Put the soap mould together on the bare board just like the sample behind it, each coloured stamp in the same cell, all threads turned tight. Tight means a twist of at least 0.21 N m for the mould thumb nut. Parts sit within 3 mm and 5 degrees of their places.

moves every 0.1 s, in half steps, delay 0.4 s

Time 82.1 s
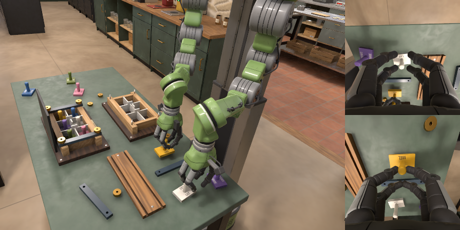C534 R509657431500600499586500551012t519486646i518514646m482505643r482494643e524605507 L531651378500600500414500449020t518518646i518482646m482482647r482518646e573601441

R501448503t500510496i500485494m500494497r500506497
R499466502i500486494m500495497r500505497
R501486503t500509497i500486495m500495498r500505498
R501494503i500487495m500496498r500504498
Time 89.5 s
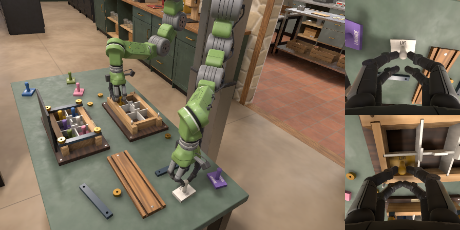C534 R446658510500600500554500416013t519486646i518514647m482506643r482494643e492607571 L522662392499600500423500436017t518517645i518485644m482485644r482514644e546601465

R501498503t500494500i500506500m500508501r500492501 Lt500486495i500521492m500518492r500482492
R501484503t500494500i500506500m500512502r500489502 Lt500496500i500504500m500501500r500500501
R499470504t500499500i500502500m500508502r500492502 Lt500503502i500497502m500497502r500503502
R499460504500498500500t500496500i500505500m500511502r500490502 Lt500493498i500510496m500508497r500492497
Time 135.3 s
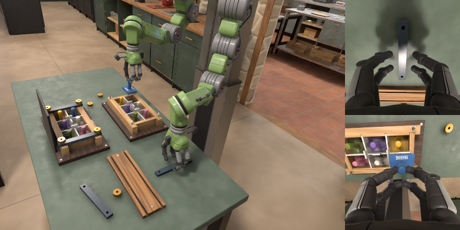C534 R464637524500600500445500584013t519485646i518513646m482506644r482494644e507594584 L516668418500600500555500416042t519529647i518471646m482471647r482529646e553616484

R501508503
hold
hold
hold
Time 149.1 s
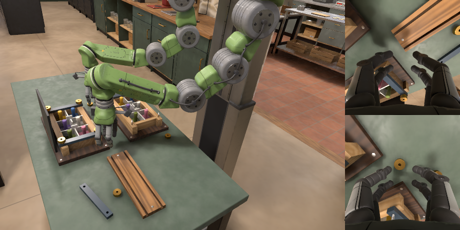C534 R414668522500600500494500600044t519470646i518529646m482530646r482470646e491604528 L452653423500600501491501400042t519529647i518471647m482471647r482529647e525608439

L500528396498544503500
L502526422496532502500
L502520453496520502500
L502516479497510501500
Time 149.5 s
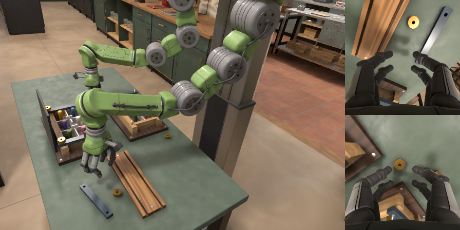C534 R414668522500600500494500600044t519470646i518529646m482530646r482470646e491604528 L452661394501600501452501412042t519529647i518471647m482471647r482529647e521603426

L501510496
L502506501
R503500499
hold
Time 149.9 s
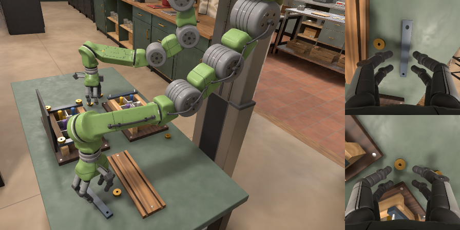C534 R414668522500600500494500600044t519470646i518529646m482530646r482470646e491604528 L452667377500600500432501427042t519529647i518471647m482471647r482529647e518598417

hold
hold
hold
R502498501
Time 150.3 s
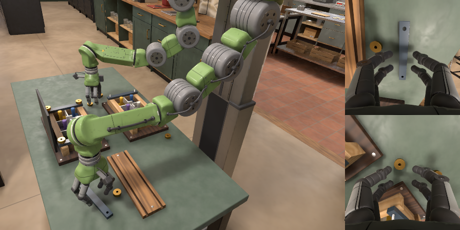C534 R414668522500600500494500600044t519470646i518530646m482530646r482470646e491604528 L452668376500600500431500428042t519529647i518471647m482471647r482529647e517597417

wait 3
R498502496 L501504498t500495500i500504500m500505500r500496500
R496506492t500505499i500492499m500492499r500508499 L501510496501502503500t500493498i500509498m500509498r500492498
R496516492t500502500i500498500m500498500r500502500 L501518496t500497500i500502500m500503500r500498500
R499524494t500504499i500494499m500494499r500506499 L501524498t500496499i500505499m500506499r500495499
R501526498t500511498i500486496m500485496r500514496 L503522502t500500501i500499501m500499501r500501501
R502518501t500503501i500499501m500499501r500502501 L503514502t500498500i500502500m500502500r500499500
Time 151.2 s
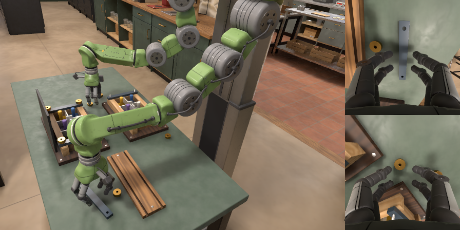C534 R414668521500600500494500600044t519470646i518530646m482530646r482470646e491604528 L451668376500600500431500428041t519529647i518472647m482471647r482528647e517597417

R502510501t500506501i500496501m500496501r500505501 L503508502t500493500i500507500m500504500r500494500
Rt500507501i500505502m500500502 L503502499500498500500t500490500i500510500m500505500r500489500
Rt500504501i500503501m500497501r500503501 L503498499t500495500i500504500m500505500
Rt500505500m500496500r500504500 L503498499500500500500t500498500i500499500m500505500r500496500
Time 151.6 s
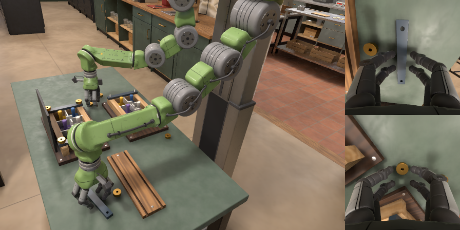C534 R413672520500600500494500600031t519475645i518523645m482522645r482477645e490605528 L451673376499600500430500428030t519523646i518477646m482478646r482523646e516596416

Rt500498500m500496500r500504500 Lt500495498i500507498m500506498r500495498
Rt500505498i500493498m500493498r500506498 Lt500485494i500522491m500520492r500482492
Rt500515494i500478492m500480492r500519492 Lt500477489i500533483m500531484r500471484
Rt500524489i500467485m500471484r500529484 Lt500476488i500534482m500532483r500469483
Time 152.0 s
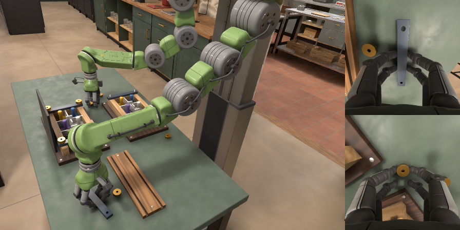C534 R413674520500600500494500600023t519483647i518522646m482518646r482481646e489606528 L451674376500600500431500428019t519517647i518482647m482481647r482517647e516596416

Ri500468485m500475485 Lt500478489i500532483m500530484r500470484
R503496502t500521490i500470486m500482490r500518490 L502496501i500531484m500529485r500471485
R503490502t499518492i500473489m500486493r500515493 L503486502
R503482499t499517493i500475490m500488494r500513494 L503472502
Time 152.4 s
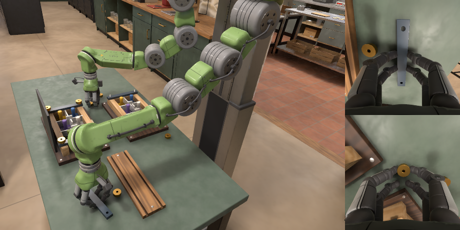C534 R413674520500600500494500600020t519485646i518521646m482510645r482489644e490606528 L451674376500600500431500428016t519515646i518483646m482483646r482515646e516596416

R503466499t500516493i500477491m500489495r500511495 L508460510500504500500
R503452499t500515494i500478492m500490496r500510496 L512456522500512500500
R502444501t500514494i500479492m500491496r500509496 L520456549500526500500
R502446501t500513495i500481493m500493497r500507497 L527456574500538500500
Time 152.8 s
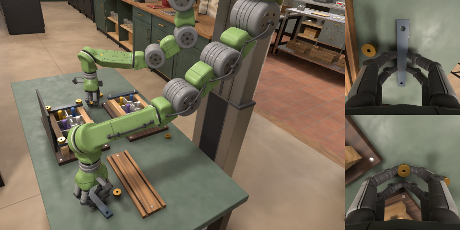C534 R413673520500600500494500600018t519486646i518520646m482505642r482494642e490606528 L451673376500600500431500428016t519515646i518483646m482483646r482515645e516596416

R503458502t500512495i500482494m500494497r500506497 L536460604500552500500
R503472502500500500500t500511496i500483495m500495498r500505498 L541462622501562498500
Rt500510496i500484495m500496498r500504498 L546466632499570497500
Ri500485495 L545468634499570497500
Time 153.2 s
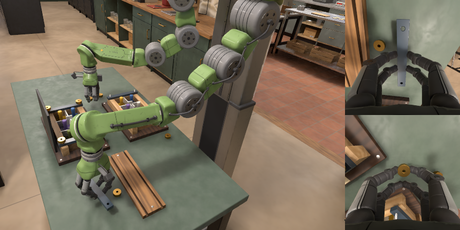C534 R413665520500600500494500600019t518486646i518521646m482505643r482494643e490603528 L453665380499600500425499434016t519515646i518483646m482483646r482515645e520600420

R501498498m500497499r500503499 L545472637501572498500
Rt500509496i500486495 L547474635502572497500
Ri499487496m500498499r500502500 L548476636502572497500
Rt500509497r500502499 L548478636501570498500
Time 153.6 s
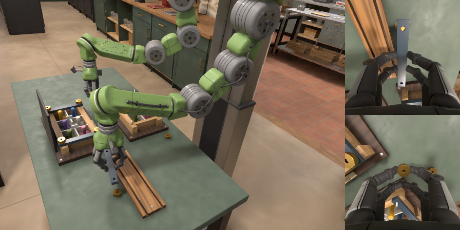C534 R413659520500600500494500600019t518486646i518521647m482506643r482494643e490602528 L460657403498600499405498470016t519515646i518483646m482483646r482515645e532608433

Ri499487496 L547482635501570498500
L547486635501570498500
Ri499487496 L544490631501570498500
Rt500508496i499488496m500499499r500501499 L544494621501564498500
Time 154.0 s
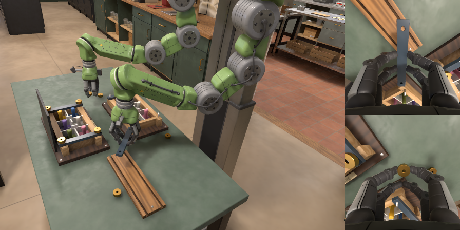C534 R413659520500600500494500600019t518486646i518521647m482506643r482493643e490601528 L470652430499600499402499519016t519515646i518483646m482483646r482515645e543611444

Rt500508497i499489497m500499500r500501500 L537498599502554497500
R503498499i499489497 L527500574501540498500
Rt500509497i499487496m500498499r500502499 L516506544503524499500
Ri499487496m500497499r500503499 L509508523503512499500
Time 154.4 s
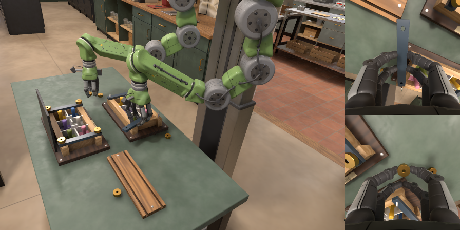C534 R413659520500600500494500600019t518485647i518521647m482506643r482493643e489601528 L478649457499600499422500563016t519515646i518483646m482483646r482515645e552610450

Ri499487496m500498499r500502499 L504510508
Rt500508497i499488496 L503510502
Rt500507497i499489497m500499500r500501500
Ri499489497r500501500 L503502499
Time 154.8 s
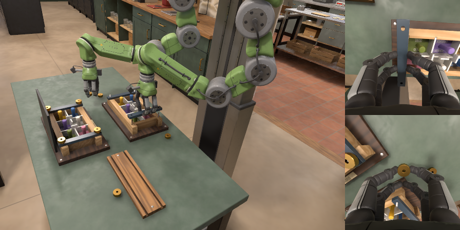C534 R413659520500600500494500600020t518486647i518521647m482507644r482493643e489601528 L484649473499600499444500583016t519515646i518483646m482483646r482515645e555609453

Ri499490497m500500499r500499500
Ri499490497m500500499
Ri499490497
Ri499488496m500499500r500502500
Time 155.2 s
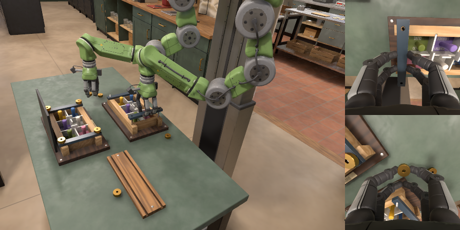C534 R413659520500600500494500600020t518486647i518521647m482507643r482493643e489601528 L484651475500600500445500584016t519515646i518483646m482483646r482515645e555610453

Rt500508497i498486496m500497500r500503499
Rt500509496i498486495m500496499r500504498
Ri498486496m500497499r500503499 L503502499
Rt500508497i498488496m500498499r500502499 L502504501
Ri498488496m500499499 L502510501
Ri498488496 L503516499
Ri498488496 L504518501
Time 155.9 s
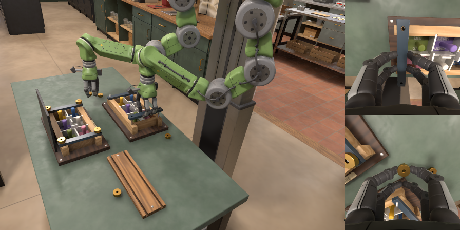C534 R413659520500600500494500600019t518486647i518521647m482506643r482493643e489601528 L484651474500600500445500584016t519515646i518483646m482483646r482515645e555610453

Ri498488496r500501500 L503514499
Ri498488496 L503508499
Ri498488496
Ri498487496r500502499
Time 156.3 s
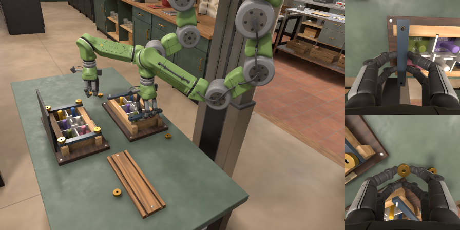C534 R413659520500600500494500600019t518485647i518521647m482507643r482493643e489601528 L484654475500600500445500584016t519515646i518483646m482483646r482515645e555611453

Ri498488496
Ri498488496
Ri498488496
Ri498488496
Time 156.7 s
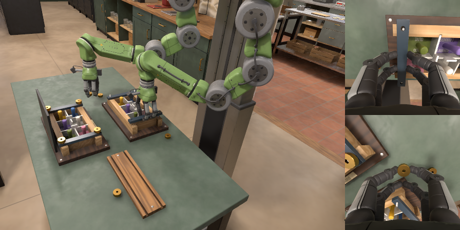C534 R413659520500600500494500600020t518485647i518521647m482507643r482493643e490601528 L484656475500600500445500584016t519515646i518483646m482483646r482515645e556612452

Ri498487496 L503502499
Ri498487496 L503510499
Ri498488496 L503516499
Ri498488496 L503518499
Ri497488496 L503512499t500489496i500517494m500516494r500485494
Ri497488496 L503506499t500501500i500501500m500501500r500499500
Ri497488496 L503500499i500499500m500499500r500501500
Ri497488496 Lt500501500i500499500m500499500r500501500
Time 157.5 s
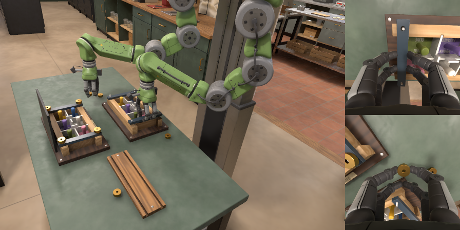C534 R413659520500600500494500600019t518485647i518521647m482507643r482493643e489601528 L484658475500600500445500584016t519515646i518483646m482483646r482515645e556613452

Ri497488496 Lt500501500i500498500m500498500r500502500
Ri497488496 Lt500502500i500498500m500498500r500502500
Ri497488496 L503490499t500504500i500497500m500497500r500504500
Ri497488496 L503474499
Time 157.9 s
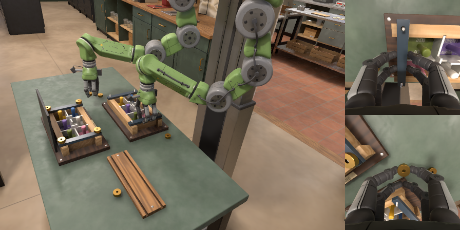C534 R413659520500600500494500600020t518485647i518521647m482507643r482493643e489601528 L484660475500600500445500584019t519517646i518482647m482482646r482516646e556613452

Ri497488496 L503458499t500504500i500496500m500496500r500506500
Ri497488496 L504450501t500509500i500492500m500492500r500510500
Ri497488496 L502450494498492499500
Ri497488496 L498460482498480499500
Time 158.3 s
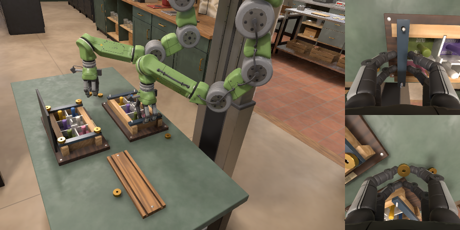C534 R413659520500600500494500600020t518485647i518521647m482507643r482493643e489601528 L484659475500600500445500584024t519519647i518479647m482479646r482518646e556613452

Ri497488496 L494472459500460500500i500497500r500503501
Ri497488496 L490482436500436500500t500501500
Ri497488496 L486490416500416500500
Ri497488496 L481496403500400500500
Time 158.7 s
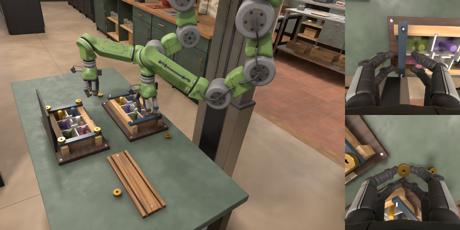C534 R413659520500600500494500600020t518485647i518521647m482507643r482493643e489601528 L484650474499600500444500583038t519527647i518473647m482473646r482527646e555610453

Ri497488496 L479504395500392500500
Ri497488496 L480508393500390500500
Ri496488496 L482514391498388499500
Rt501508497i496488496 L480520393498388499500
